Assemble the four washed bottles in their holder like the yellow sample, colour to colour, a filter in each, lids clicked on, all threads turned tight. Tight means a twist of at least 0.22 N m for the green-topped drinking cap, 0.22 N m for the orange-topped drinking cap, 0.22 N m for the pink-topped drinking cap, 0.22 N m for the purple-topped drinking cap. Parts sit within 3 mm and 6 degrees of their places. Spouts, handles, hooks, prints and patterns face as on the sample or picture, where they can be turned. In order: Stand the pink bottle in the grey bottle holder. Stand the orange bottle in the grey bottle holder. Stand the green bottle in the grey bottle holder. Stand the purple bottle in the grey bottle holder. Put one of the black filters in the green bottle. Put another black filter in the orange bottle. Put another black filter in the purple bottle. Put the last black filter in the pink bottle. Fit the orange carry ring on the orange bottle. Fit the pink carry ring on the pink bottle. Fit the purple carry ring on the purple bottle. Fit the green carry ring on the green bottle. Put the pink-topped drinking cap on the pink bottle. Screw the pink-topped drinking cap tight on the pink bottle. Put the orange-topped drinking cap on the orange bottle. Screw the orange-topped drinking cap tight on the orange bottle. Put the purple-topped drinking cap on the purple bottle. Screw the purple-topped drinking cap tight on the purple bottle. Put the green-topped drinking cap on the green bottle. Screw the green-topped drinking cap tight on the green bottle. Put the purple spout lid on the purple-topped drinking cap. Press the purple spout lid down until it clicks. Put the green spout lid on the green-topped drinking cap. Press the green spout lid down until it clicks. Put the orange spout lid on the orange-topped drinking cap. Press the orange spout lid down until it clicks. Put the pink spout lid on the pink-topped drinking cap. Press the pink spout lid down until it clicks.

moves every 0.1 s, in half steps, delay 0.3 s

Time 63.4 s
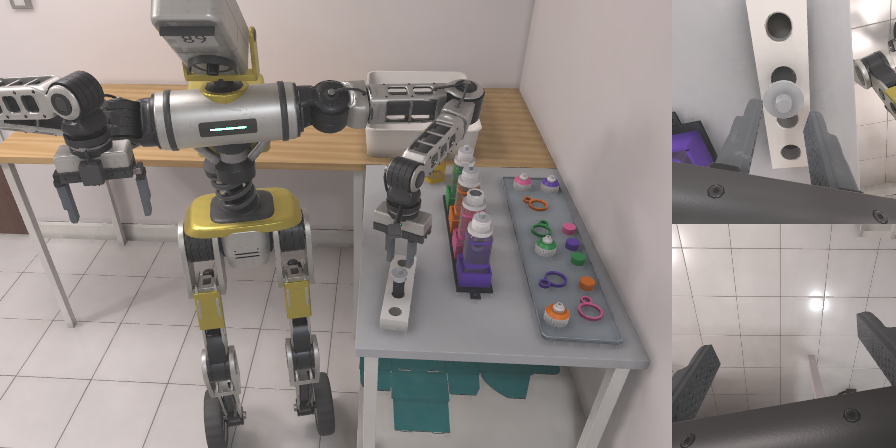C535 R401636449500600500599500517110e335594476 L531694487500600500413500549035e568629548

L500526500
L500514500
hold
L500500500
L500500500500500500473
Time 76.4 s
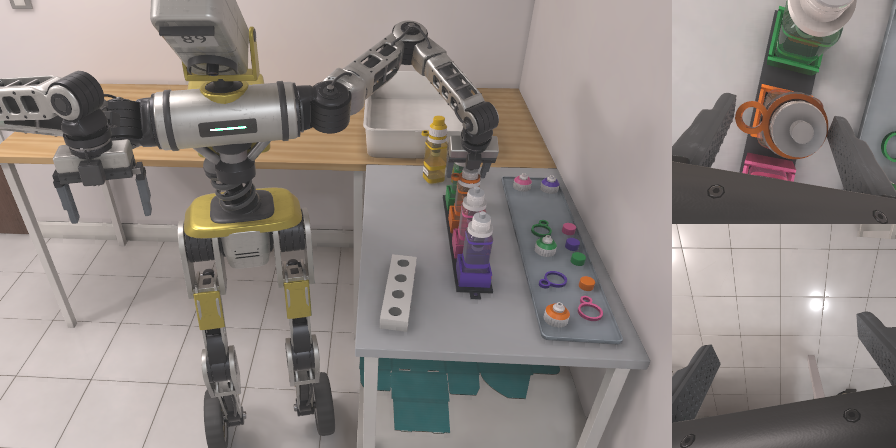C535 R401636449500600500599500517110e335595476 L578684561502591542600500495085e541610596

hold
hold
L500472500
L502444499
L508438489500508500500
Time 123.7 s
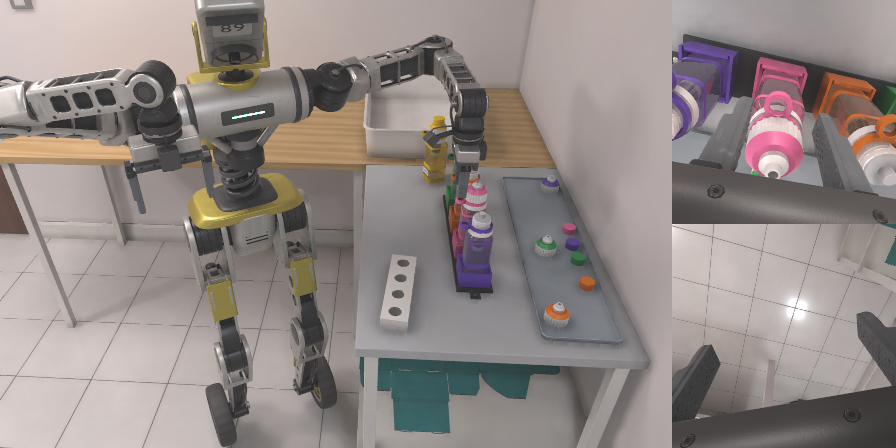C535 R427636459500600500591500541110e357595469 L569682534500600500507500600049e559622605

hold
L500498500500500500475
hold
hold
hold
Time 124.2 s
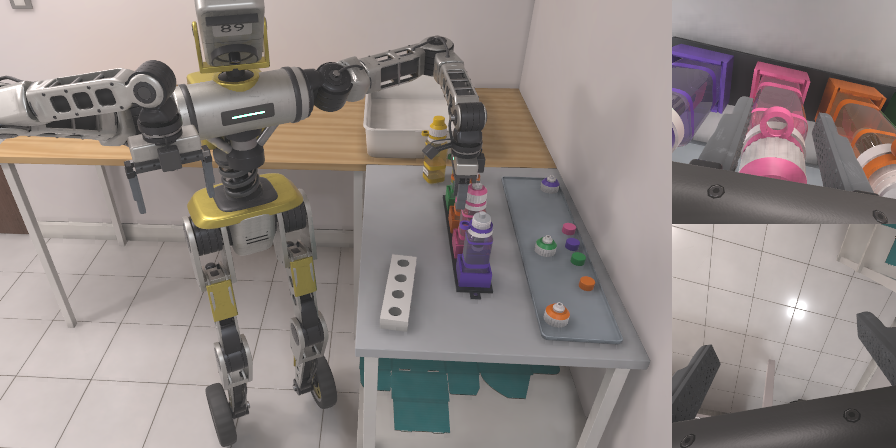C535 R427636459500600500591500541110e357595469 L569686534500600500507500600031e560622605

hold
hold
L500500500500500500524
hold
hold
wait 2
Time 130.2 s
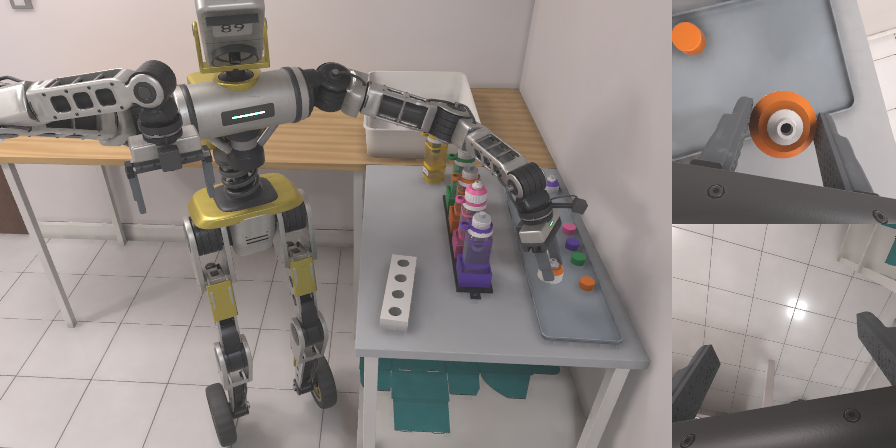C535 R427636459500600500591500541110e357595469 L611694487535590476443500418049e566645570

L466438582501514502500
L467440584498516501500
L465446585498516501500
L464450588501516502500
L461456591501516502500e443430589
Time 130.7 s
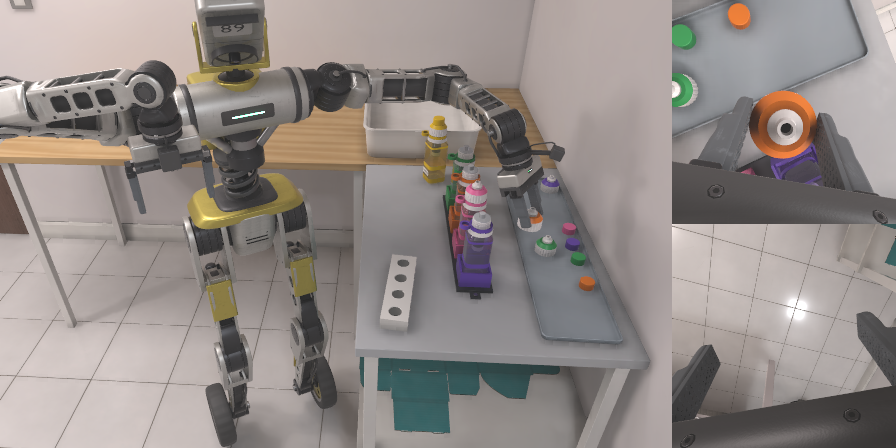C535 R427636459500600500591500541110e357595469 L602676508532590472433500425049e564629596

L462462593501516502500
L461472596499518503500
L460484598501518502500
L461502596500516500500
L465518590500516500500
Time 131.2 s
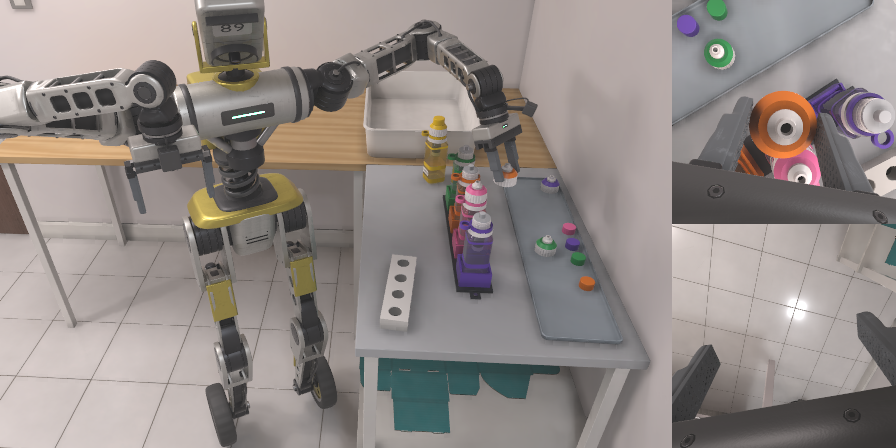C535 R427636459500600500591500541110e357595469 L592664533527591468423500436049e547610620

L472526571500512500500e435506544
L479528550501508502500
L490518525
L497506508500502500500
hold
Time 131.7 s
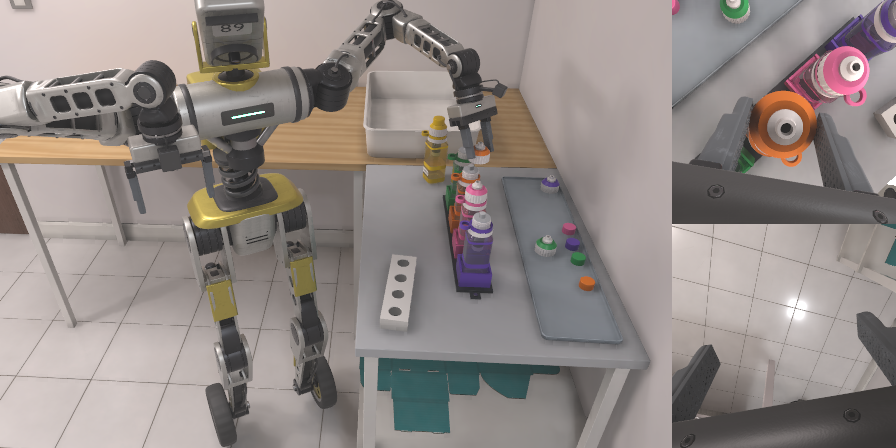C535 R427636459500600500591500541110e357595469 L582667556523590464415500448049e527607634

hold
L502520499
L503542501
L503546501
L500538500
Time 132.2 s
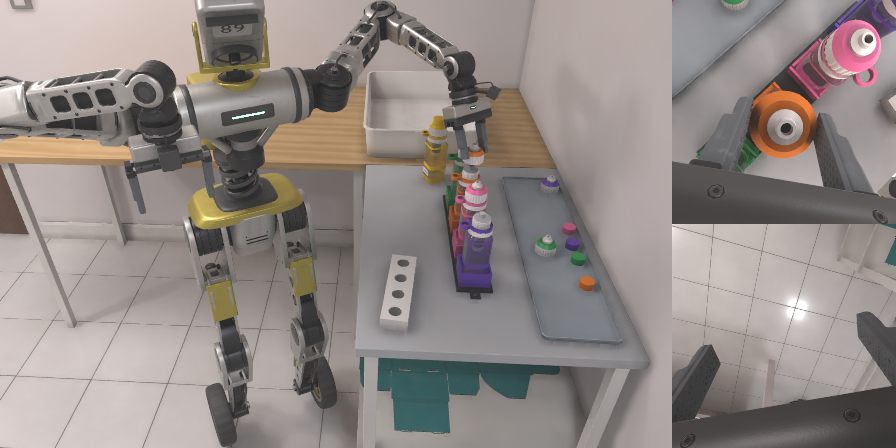C535 R427636459500600500591500541110e357595469 L581669558522590463414500449049e526608635

L498522501
hold
hold
hold
L500500500
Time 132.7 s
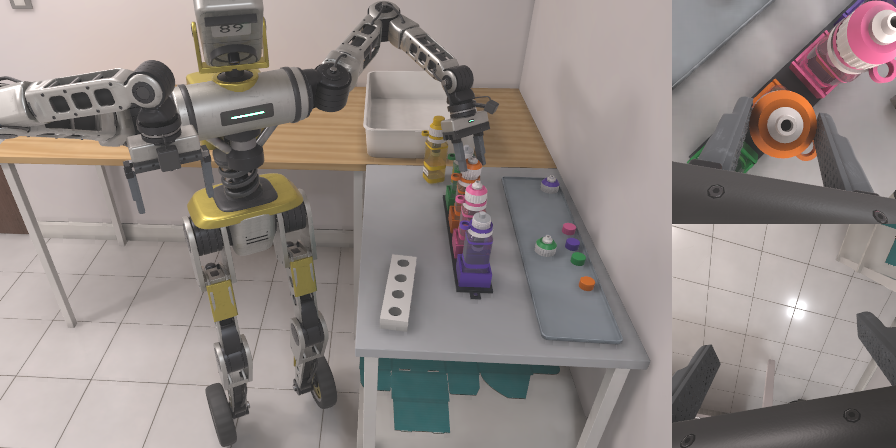C535 R427636459500600500591500541110e357595469 L582678558522590463414500449049e528608634

L500500500500500500513
hold
hold
hold
L500500500504500503500
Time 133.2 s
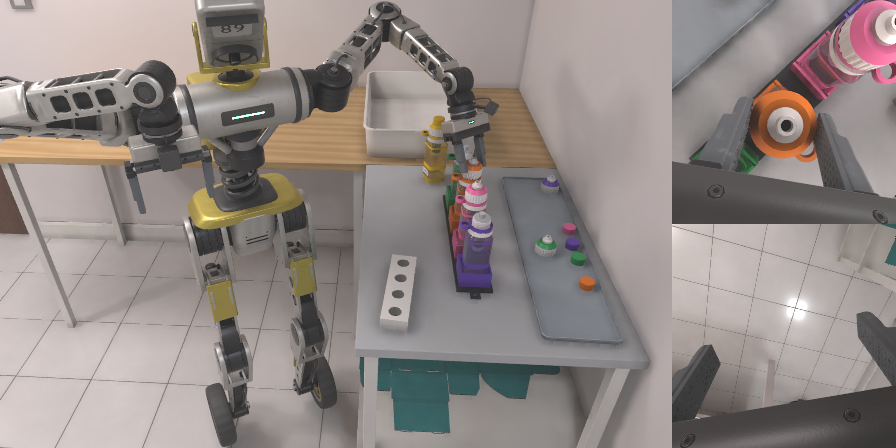C535 R427636459500600500591500541110e357595469 L582678558522590463414500449062e528608634

L499502503522500514500
L498504505542500524500
L498506505549500528500
L495506504544496528500e572512442
L497502504526474518500
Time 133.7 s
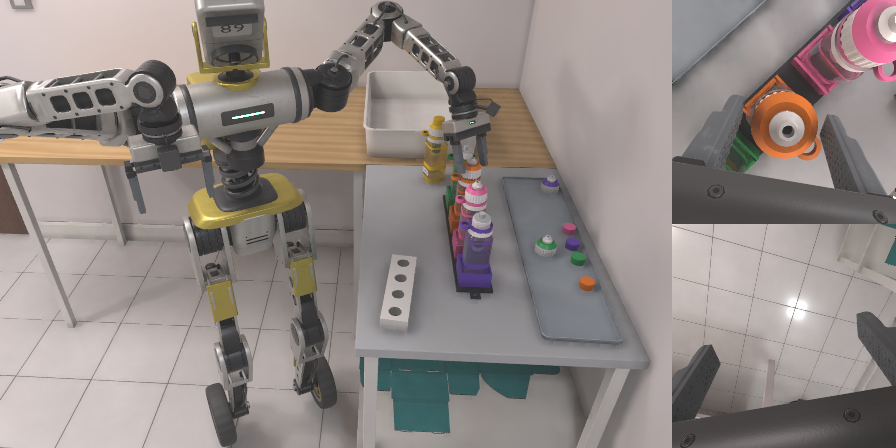C535 R427636460500600500591500541110e357595469 L581678559515595474414500449062e536606628

L499500503510450506500
L499500503502428499500
L500500500499412498500
L500500500500406500500e500498500
L500500500500406500500
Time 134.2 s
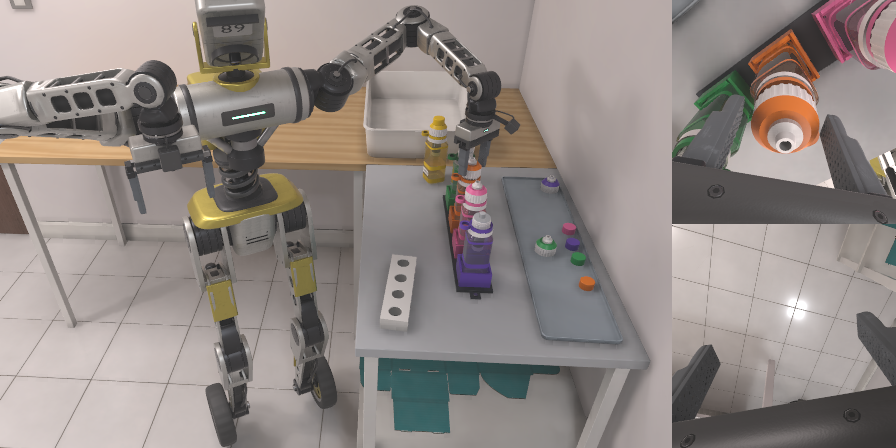C535 R427636459500600500591500541110e357595469 L581679560500600500430500428062e545607620

L500500500500408500500
L500500500500408500500
L500500500500406500500
L500500500500406500500
L500500500500406500500e499494498
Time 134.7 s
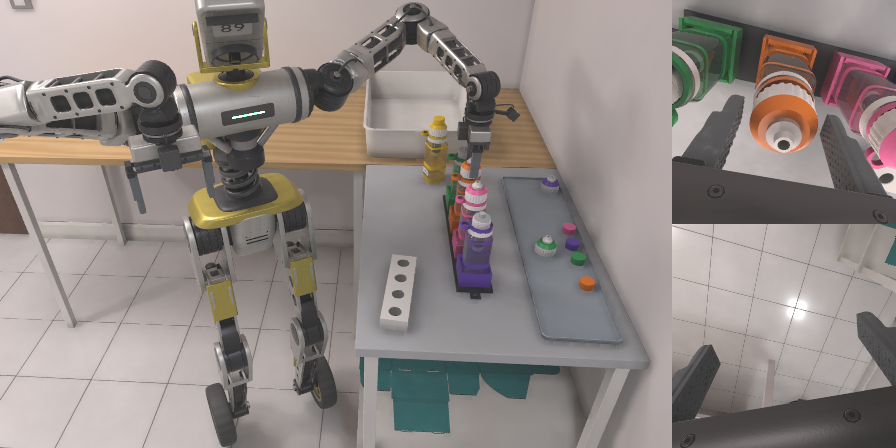C535 R427636459500600500591500541110e357595469 L581679560500600500510500401062e545605619

L500500500500406500500
L500500500500406500500
L500500500500408500500
L500500500500420500500
L500500500500436500479e499496498
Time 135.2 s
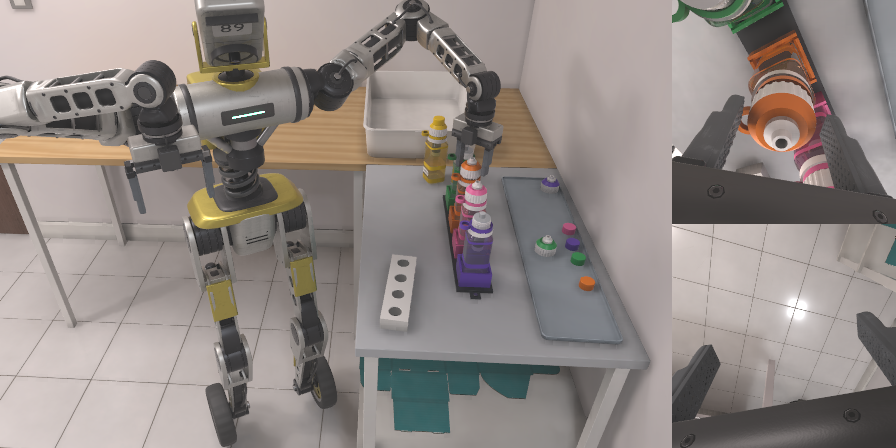C535 R427636459500600500591500541110e357595469 L581679560500600500584500445062e545602618

L500500500500464500500
hold
hold
L500500500500504500500
L500500500500528500490
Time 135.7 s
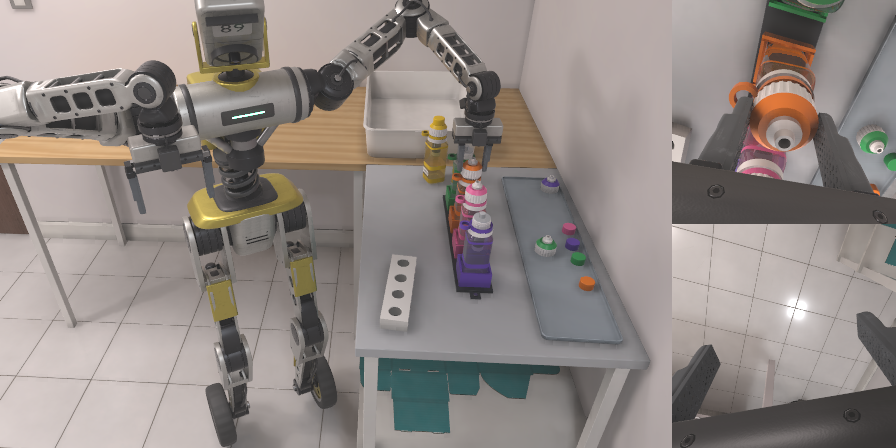C535 R427636459500600500591500541110e357595469 L581679559500600500600500498049e545600617

L500500500500558500500
L500500500500584500500
L500500500500598500500
L500500500500604500500e503516505
L500500500502606499500
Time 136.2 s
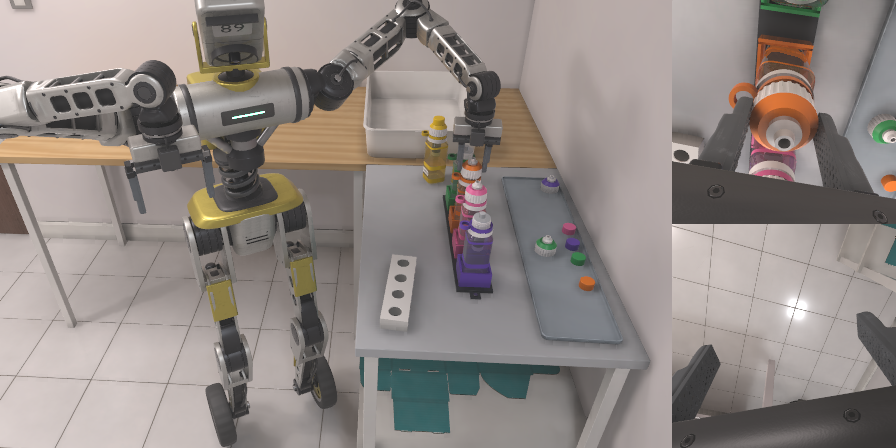C535 R427636459500600500591500541110e357595469 L581679560500600500595500469049e545601618

L501500502502606499500
L501500502500606500500
L501500502502608499500e503514505
L501500502501608497500
L501500502501606497500
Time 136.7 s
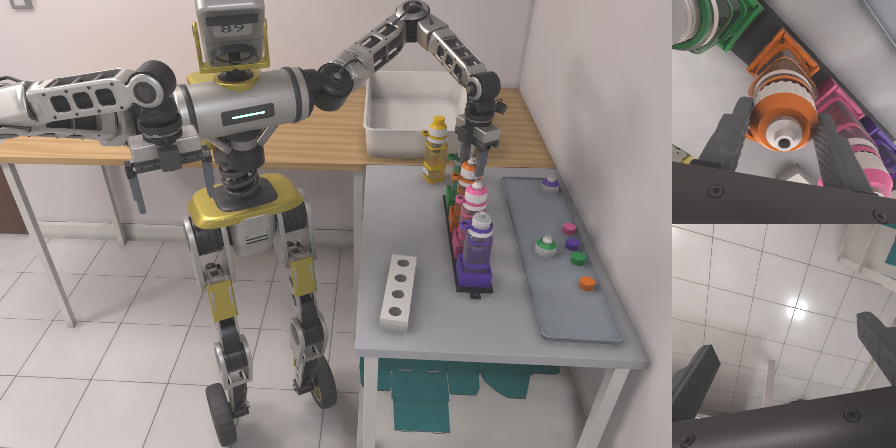C535 R427636459500600500591500541110e357595469 L581679559499600499527500404049e545604619

L501500502501606497500
L503500501501606497500
L503500501501606497500e503514501
L503500501501606497500
L503500501501608497500
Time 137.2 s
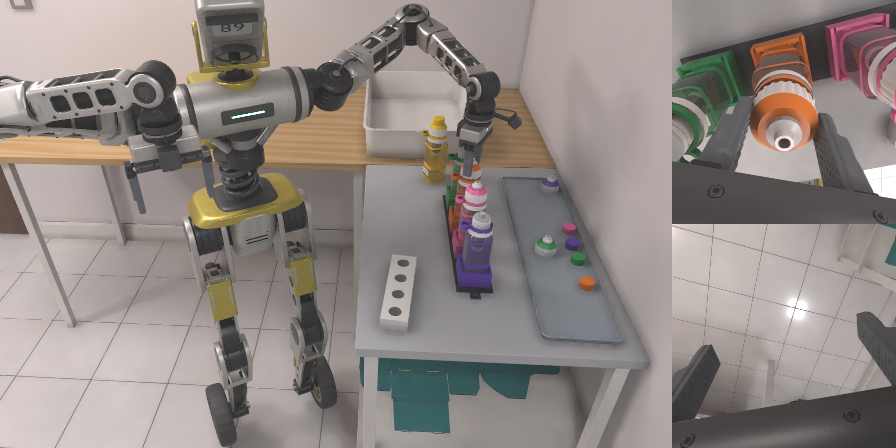C535 R427636459500600500591500541110e357595469 L580679559499600499433499426049e545607620

L503500501501608497500
L503500501501606497500
L503500501501606497500e500510504
L503500501499606498500
L503500501499606498500
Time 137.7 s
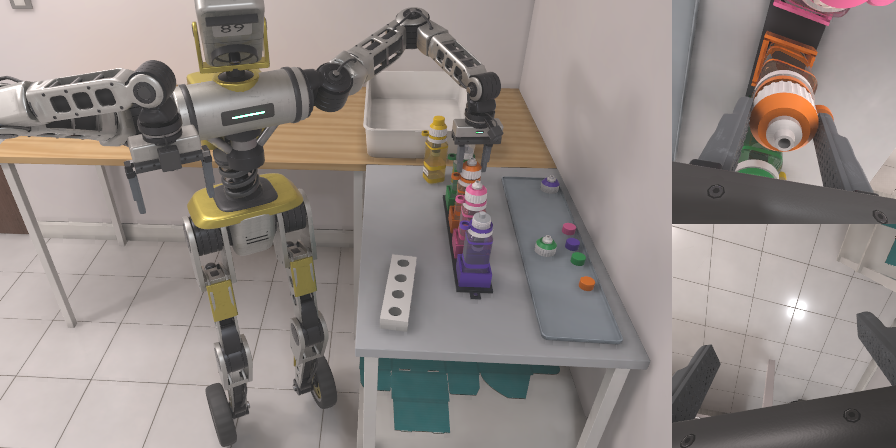C535 R427636459500600500591500541110e357595469 L580680559499600500401499517049e546609621

L502500499499606498500
L502500499499608498500
L502500499499608498500e500510504
L502500499499606498500
L502500499499604498500
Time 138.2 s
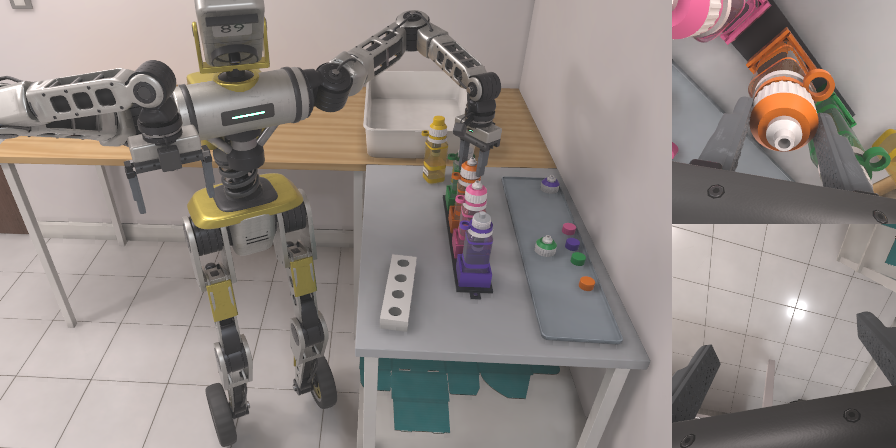C535 R427636459500600500591500541110e357595469 L580680560499600500461499592049e546611621

L502500499499590498500
L502500499499572498500
L502500499499542498500
hold
L500500500499502498500
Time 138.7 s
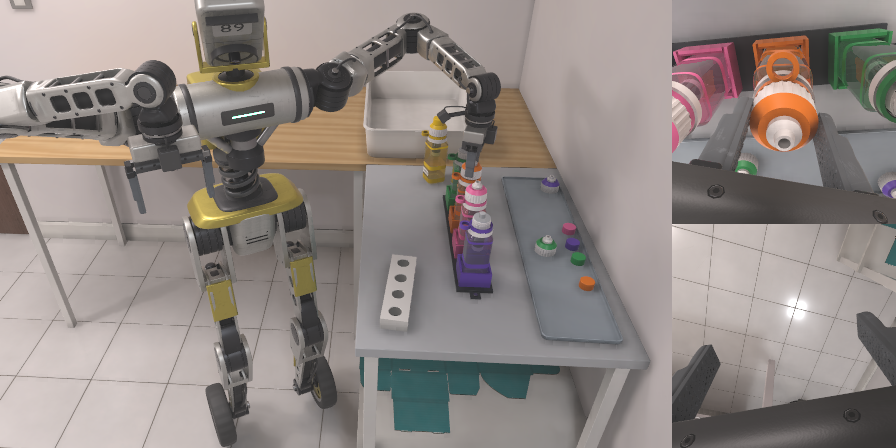C535 R427636459500600500591500541110e357595469 L581680560499600500550500587049e546612621

hold
L502500499499500498513
L502500499
hold
hold
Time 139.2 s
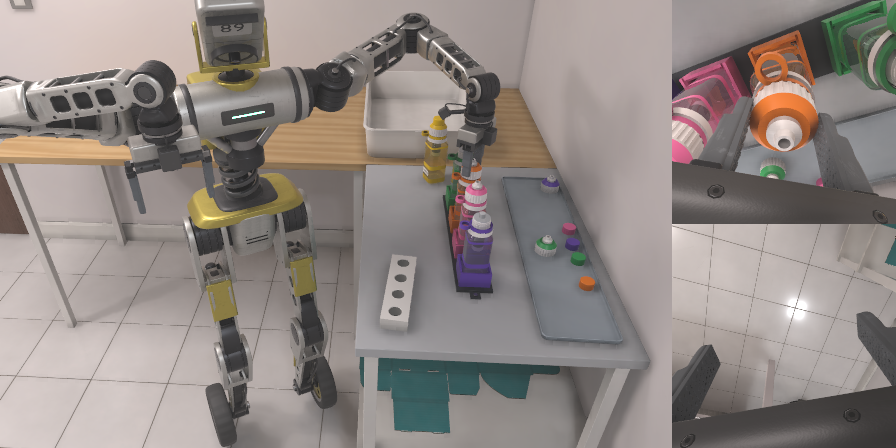C535 R427636459500600500591500541110e357595469 L581680560500600500560500580050e546612621

L498500501500496500500
L500500500500472500500
L500500500500442500500e502506499
L500500500500418500500
L500500500500402500500
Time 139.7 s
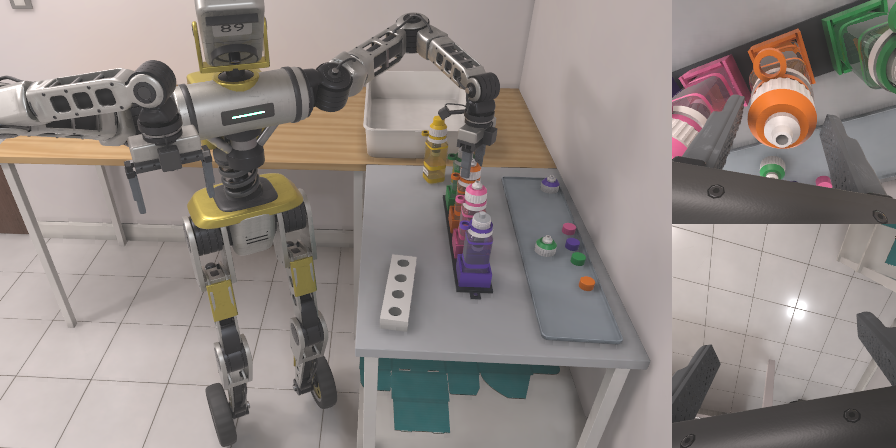C535 R427636459500600500591500541110e357595469 L581680560500600500557500582062e546612622

L500500500500396500500
L500500500500396500500
L500500500500394500500
L500500500500394500500e500500500
L500500500500396500500
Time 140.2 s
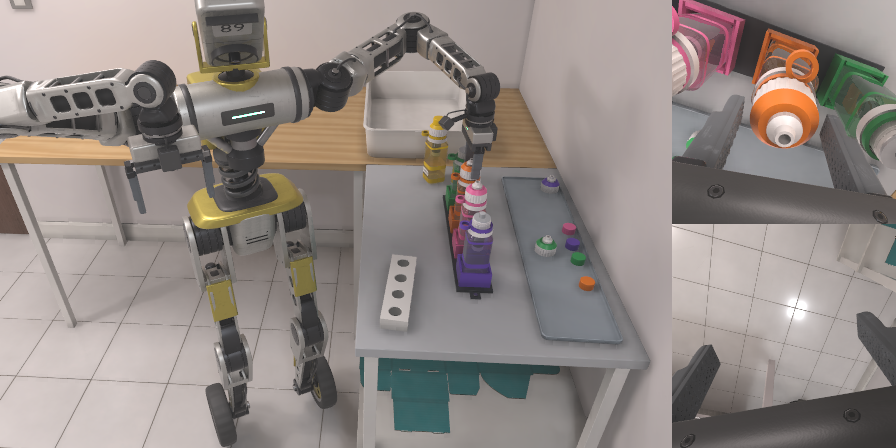C535 R427636459500600500591500541110e357595469 L581680559500600500477500597062e546611621

L500500500499396498500
L500500500499394498500
L500500500500394500500
L500500500500394500500e500498500
L500500500500398500500
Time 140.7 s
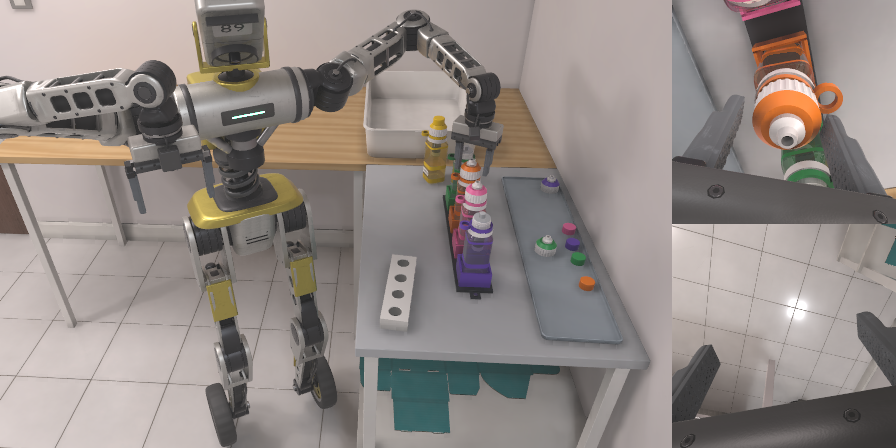C535 R427636459500600500591500541110e357595469 L581680560500600500406500534062e546609621

L500500500500412500500
L500500500500428500500
L500500500500458500500
hold
hold
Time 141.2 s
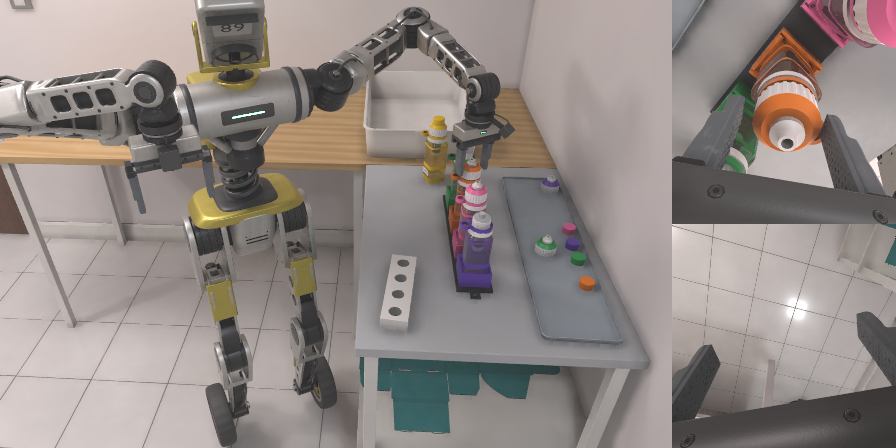C535 R427636459500600500591500541110e357595469 L581680560500600500416500446062e546608620

L500500500500500500479
hold
hold
hold
L500500500500506500500
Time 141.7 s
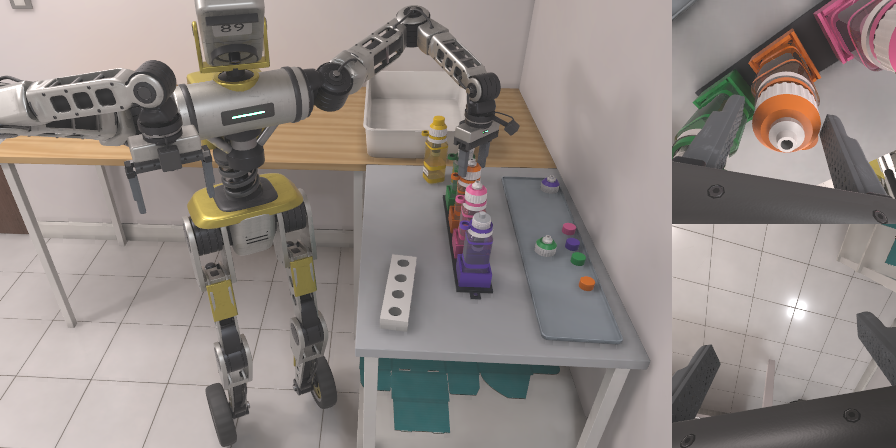C535 R427636459500600500591500541110e357595469 L581680559500600500423500436050e546607620

L500500500500528500500
L500500500500554500500
L500500500500576500500
L500500500500590500500e500512504
L501500502500598500500
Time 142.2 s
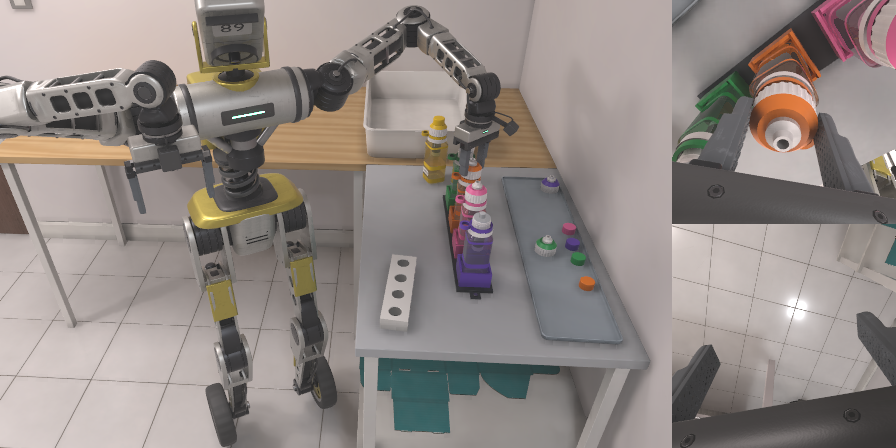C535 R427636459500600500591500541110e357595469 L581680559500600500414500448049e546608620

L501500502500600500500
L501500502500598500500
L501502502502598499500
L501500502502598499500
L500500500502600499500e503512501
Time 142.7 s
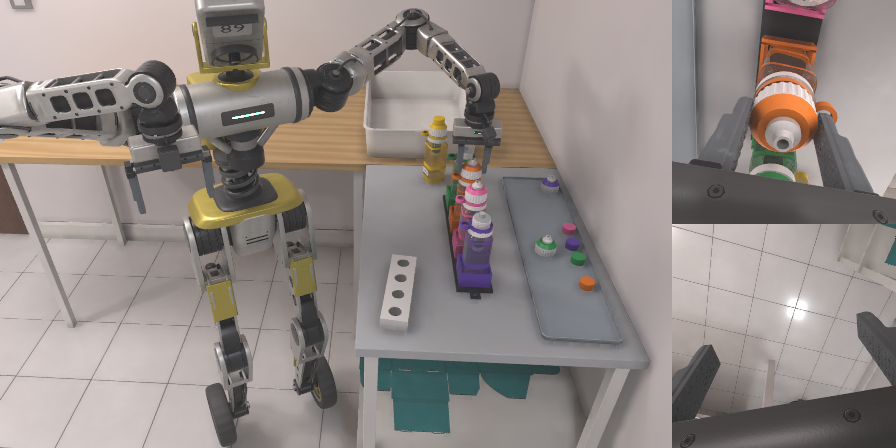C535 R427636459500600500591500541110e357595469 L581680559500600499405500532049e546610621

L500500500502600499500
L501500502502598499500
L501500502502598499500
L501500502502596499500
L501500502502586499500
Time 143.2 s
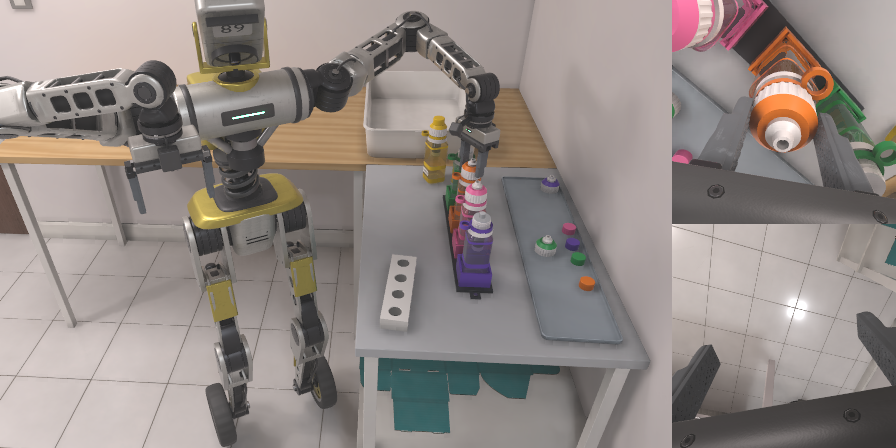C535 R427636459500600500591500541110e357595469 L581680559500600499469501595049e546611622

L501500502502570499500e503510501
L501500502504556498500
L501500502504544498500
L503500501504526498500
L502500499502514499500
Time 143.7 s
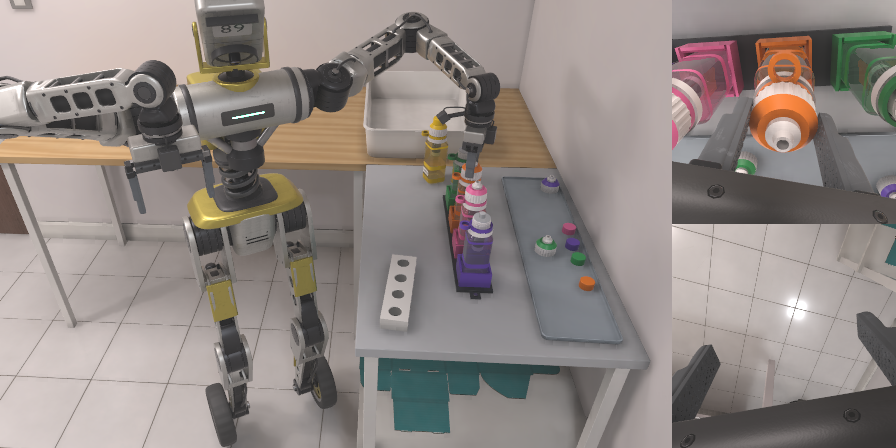C535 R427636459500600500591500541110e357595469 L581680559499600499545502590049e546613622

hold
hold
L503502501500492500500
L503502501502484499500
L500500500501486497500
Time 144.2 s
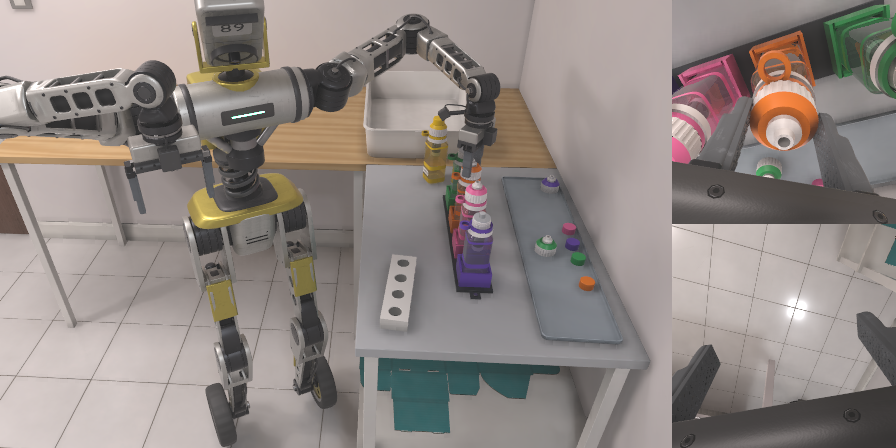C535 R427636459500600500591500541110e357595469 L581680559499600500557500582049e546613622

L500500500501494497515
L501500502500498500500
hold
hold
hold
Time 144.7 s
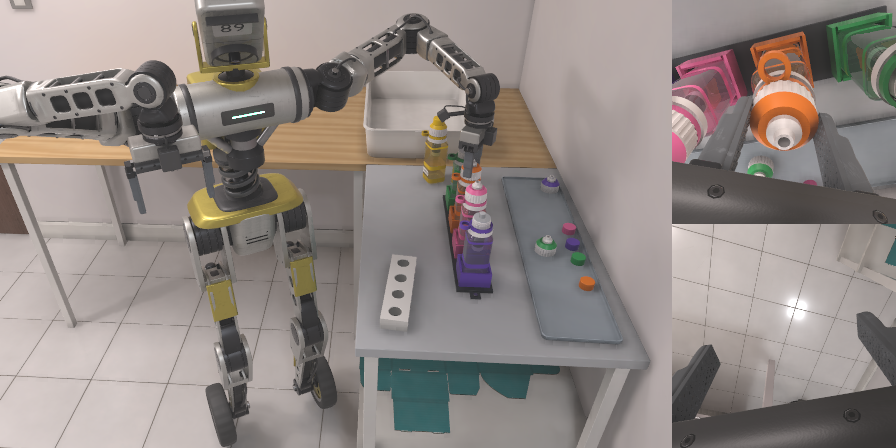C535 R427636459500600500591500541110e357595469 L581680560500600500550500586064e546613622

hold
L500472500
L502444499500498500500
L509438505501486502500
L517448512502470504500
L530474521503450507500
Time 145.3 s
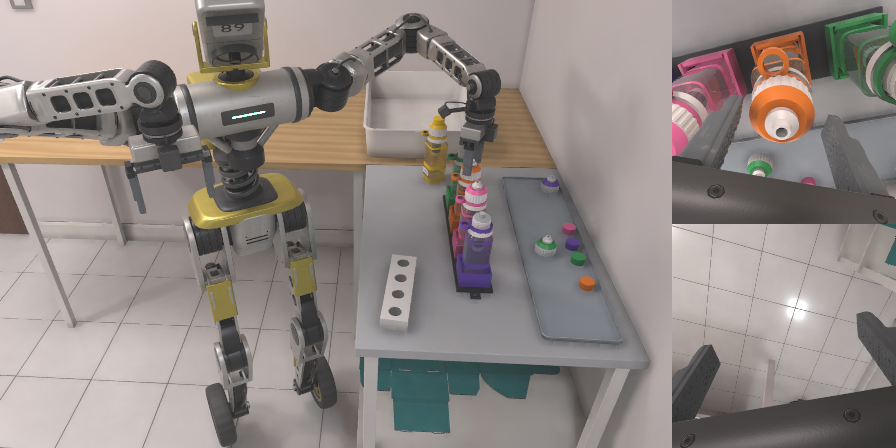C535 R427636459500600500591500541110e357595469 L581674560500600500550500587064e545612622

L540500530502434510500e509504491
L546514531501428511500e511508490
L546518531501426511500
L548522531500426509500
L547524529498426510500
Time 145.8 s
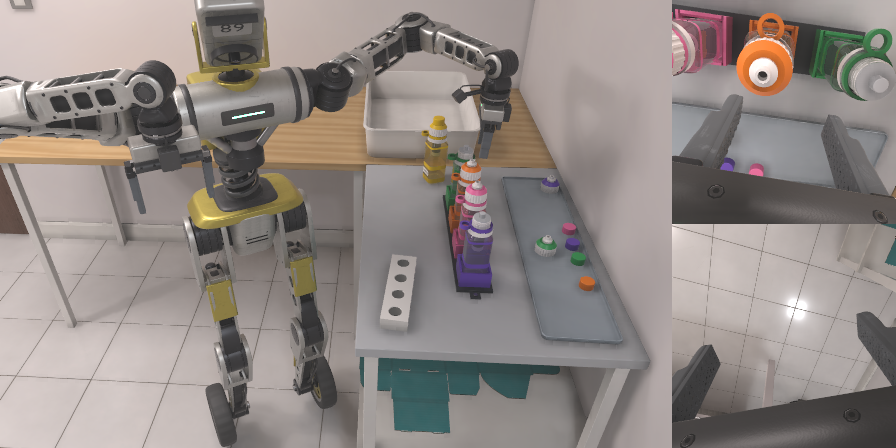C535 R427636459500600500591500541110e357595469 L590669566492600500502501600064e547612621

L547526529495426509500
L549526528494426507500
L549526528493426508500
L550526527492426506500
L551528529491426504500
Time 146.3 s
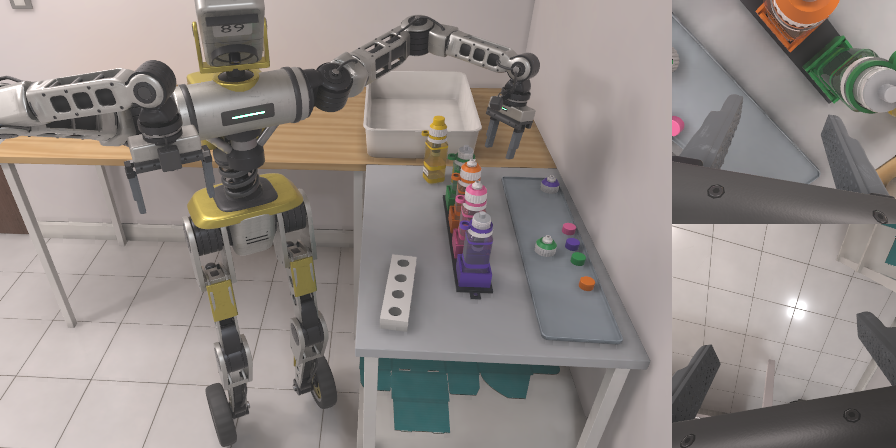C535 R427636459500600500591500541110e357595469 L603675574486598489436500577064e549613618

L551528529491426504500
L553528528490426502500e505516497
L555530527489426501500e504520500
L556530529488426499500e504512498
L554532530490426498500e503506496
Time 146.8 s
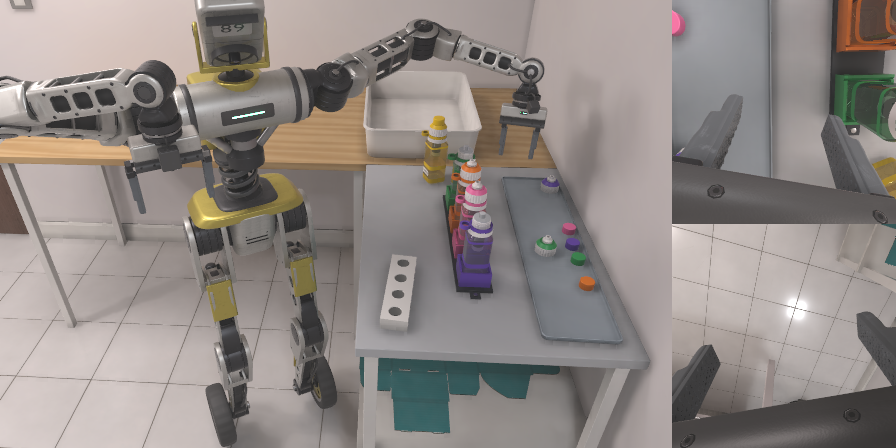C535 R427636459500600500591500541110e357595469 L617683582495596473401500517064e551616617

L555532532489426496500
L556532533490426494500
L556532535492424493500
L556532535492424493500
L556534535494426492500
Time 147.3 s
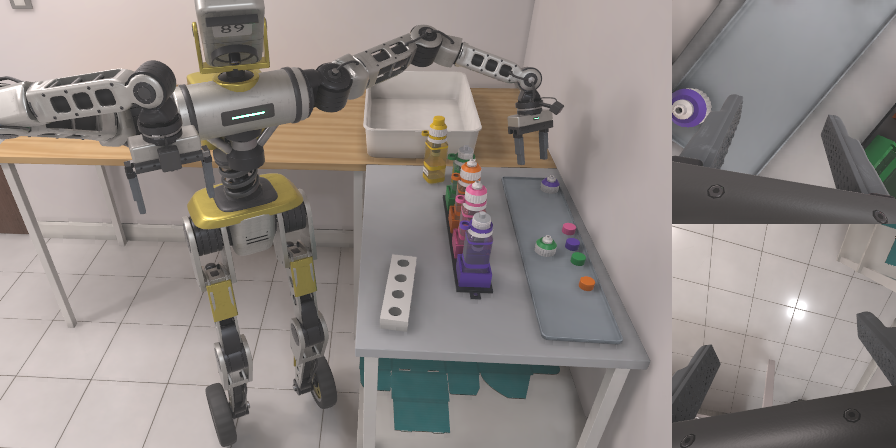C535 R427636459500600500591500541110e357595469 L632692590520593467414500448064e553619615

L556536538495426489500
L553536537495428489500
L549534539498432490500
L541530531498442492500
L531524523499456494500
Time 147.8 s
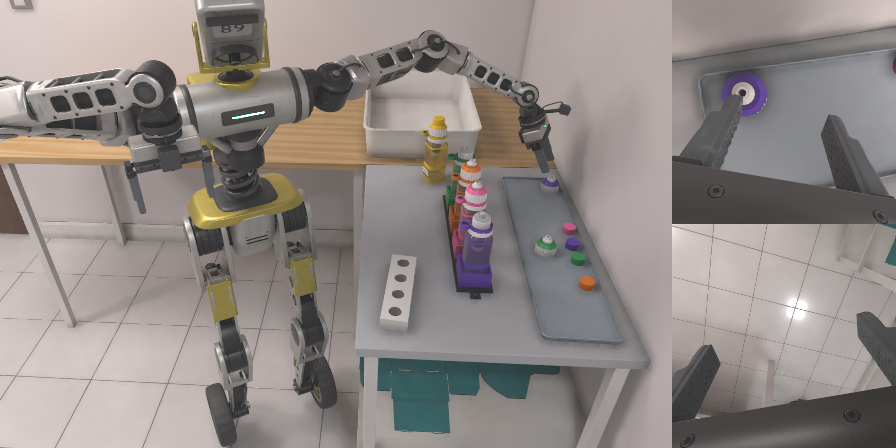C535 R427636459500600500591500541110e357595469 L647701600545588485469500405064e557622610

L515512513500476496500
L504504505
hold
hold
hold
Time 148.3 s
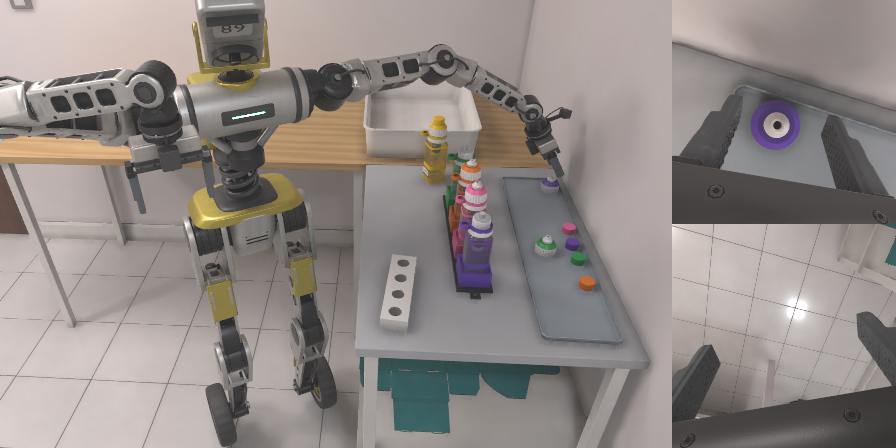C535 R427636459500600500591500541110e357595469 L654706606552586501501500400064e561627603

hold
L497528499
L496556500
L498564501
L501550502
L500528500
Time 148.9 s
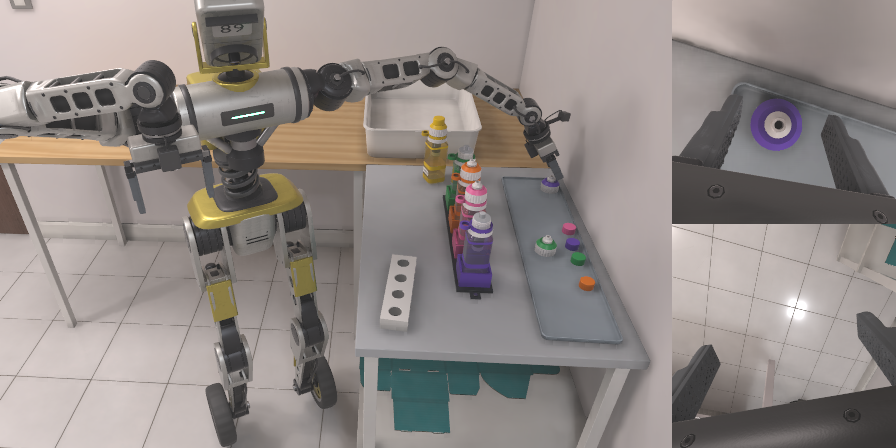C535 R427636459500600500591500541110e357595469 L653712606552586500501500400064e562630601

hold
hold
L500500500500500500477
hold
hold
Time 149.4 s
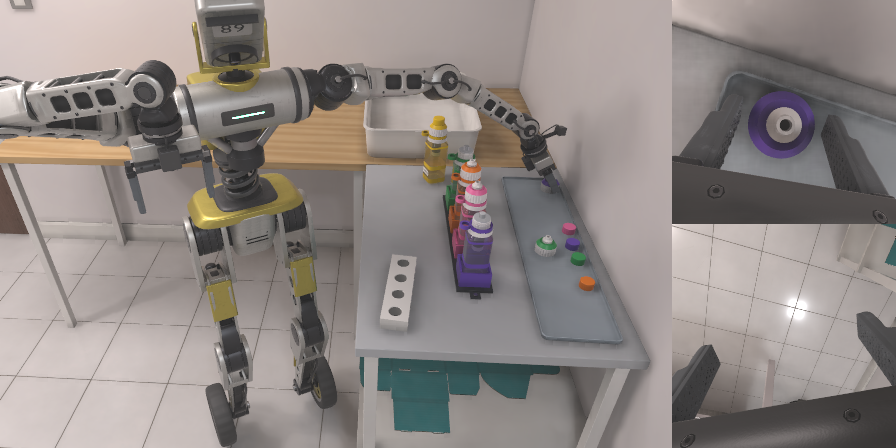C535 R427636459500600500591500541110e357595469 L653719606552586500501500400064e563636597

hold
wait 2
L499474498
L495448494500504500500
L479432474500516500500
L462430447499532503500
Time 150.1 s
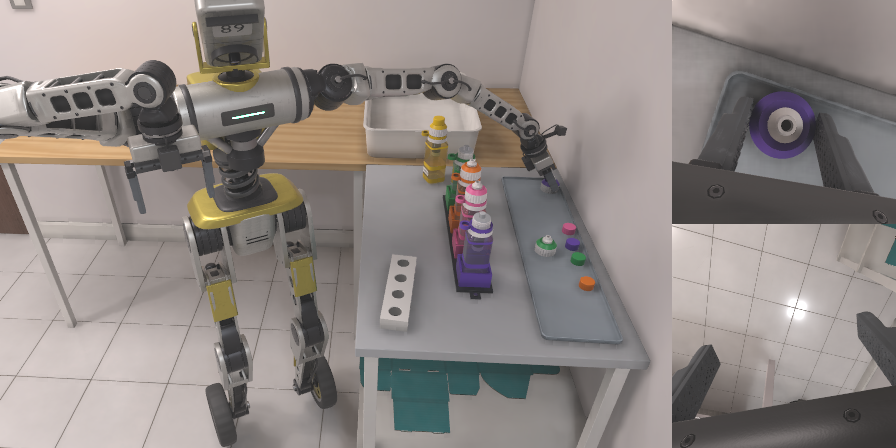C535 R427636459500600500591500541110e357595469 L653717605552586501501500400049e563634598

L454428431500542500500e462438560
L449434425500546500500
L445440422498548501500
L443444421498550501500
L442448419500552500500
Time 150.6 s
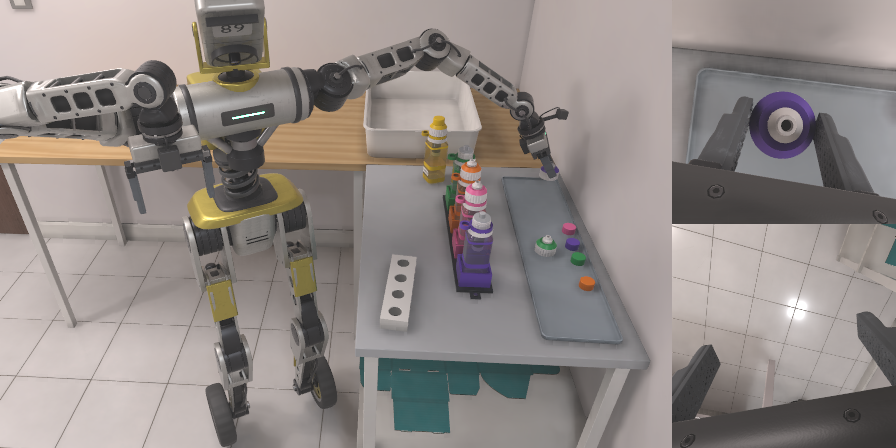C535 R427636459500600500591500541110e357595469 L644699592550586486472500404049e554617613

L440450420501552502500
L439452418499552503500
L438452416498552501500
L437454417500554500500
L435458418501554502500
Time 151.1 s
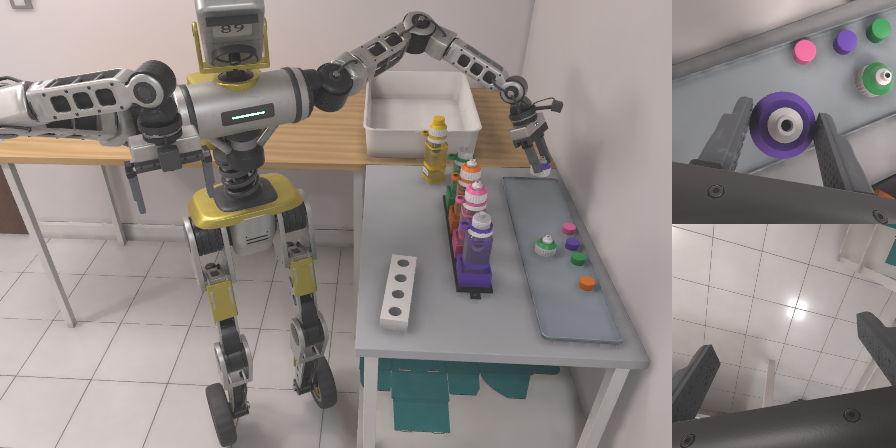C535 R427636459500600500591500541110e357595469 L628684570538586465431500427049e547611620

L437460417499554503500e506516499
L437464417498554501500e513522494
L434466416500554500500
L432470417500554500500
L432472417500556500500
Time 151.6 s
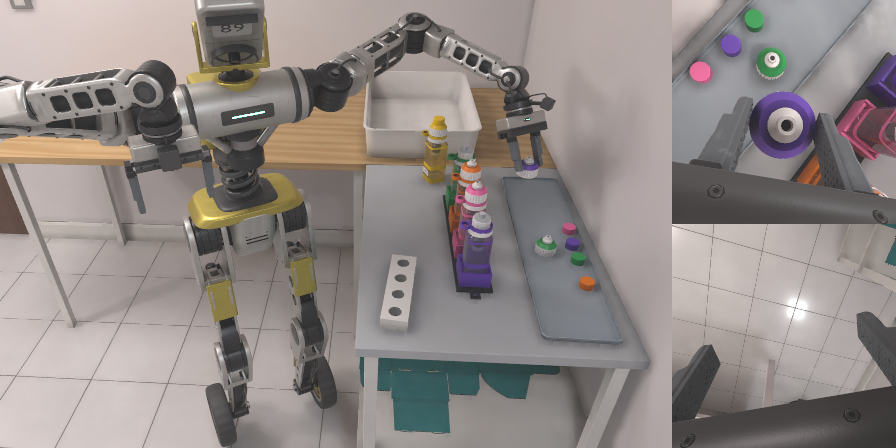C535 R427636459500600500591500541110e357595469 L611672547516586451405500470049e547613620

L432478417499556503500
L432484417499556503500
L432490417500556500500
L433500419500556500500
L436508424500552500500
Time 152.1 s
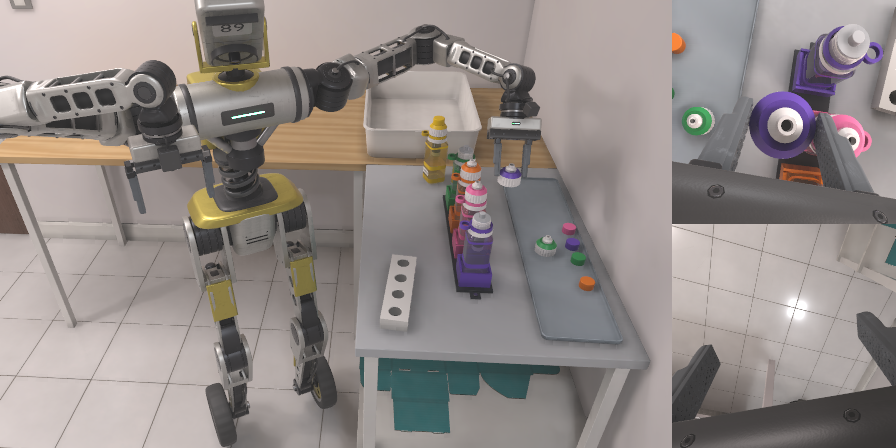C535 R427636459500600500591500541110e357595469 L592665525488586450403500523049e556619611

L449514440500542500500
L462516458498530501500
L480510476498516501500
hold
hold
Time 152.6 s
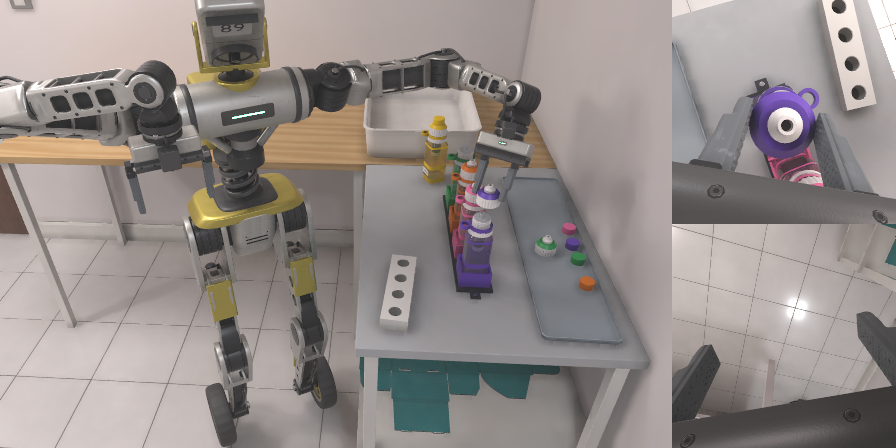C535 R427636459500600500591500541110e357595469 L577667507468586459421500562049e564629594

hold
L499520503
L499542503
L498546501
L500540500
